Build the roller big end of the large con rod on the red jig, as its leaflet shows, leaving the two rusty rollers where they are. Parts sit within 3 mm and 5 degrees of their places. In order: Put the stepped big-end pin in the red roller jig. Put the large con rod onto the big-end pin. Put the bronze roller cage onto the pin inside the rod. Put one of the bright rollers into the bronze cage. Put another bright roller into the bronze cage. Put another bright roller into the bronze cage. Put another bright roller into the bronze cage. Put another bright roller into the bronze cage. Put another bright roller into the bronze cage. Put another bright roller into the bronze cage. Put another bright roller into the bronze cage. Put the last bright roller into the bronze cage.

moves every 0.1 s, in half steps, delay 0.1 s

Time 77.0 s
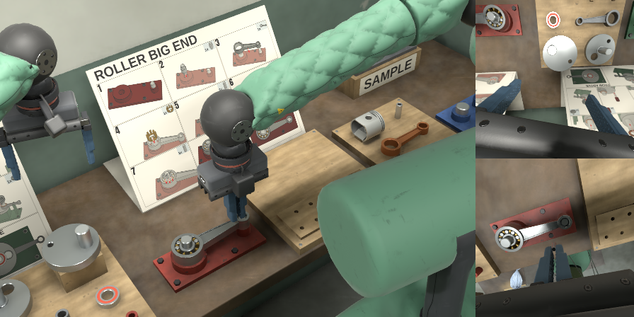C540 R487696444500600500590500543006e613621491 L415665446495600500406495466110e378627327

R415494460499586502500
R431500463501580503500
R455510469502566501500
R477518475500550500500
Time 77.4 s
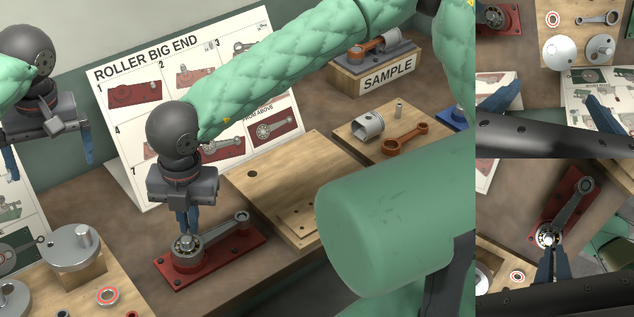C540 R467696436500600500598500480006e593610483 L414666446495600500406496466110e378627327

R498520481500532500500
R512518486500516500500
hold
R515508483
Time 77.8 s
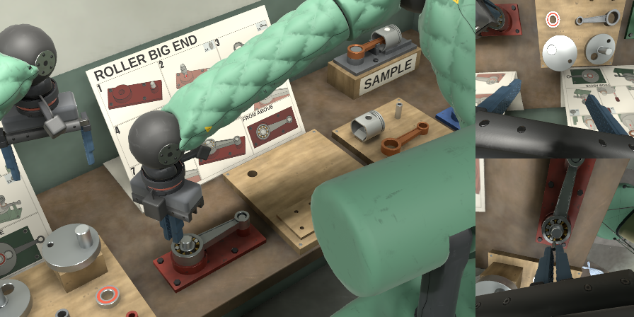C540 R462698435499600500587501451006e588607480 L415666446495600500406495466110e378626327

hold
R513510484
R513514487499498497500
R513522487
